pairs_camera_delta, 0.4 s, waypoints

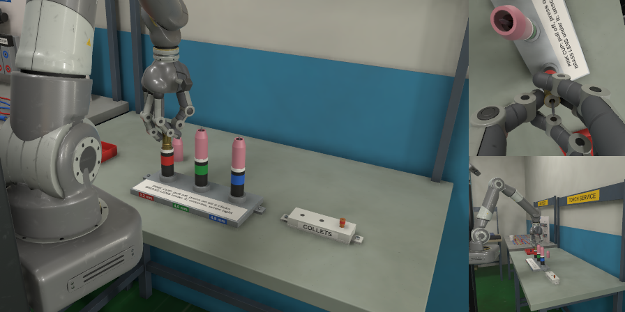R -163 -64 1150, -3 91 41, -83 20 -52, 16, tips 0 -14 175, 30 -9 170, 0 26 180, -30 -13 169. Camera 570, 3 -91 -41

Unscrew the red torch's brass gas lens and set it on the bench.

position x=-4 y=+2 z=-6 rotation rx=-0.7 ry=+16.3 rz=+7.6 grip=+18 thumb thumb_x=+0 thumb_y=-12 thumb_z=+1 index index_x=+0 index_y=+24 index_z=+5 middle middle_x=+0 middle_y=+10 middle_z=-1 ring ring_x=+0 ring_y=+23 ring_z=+5
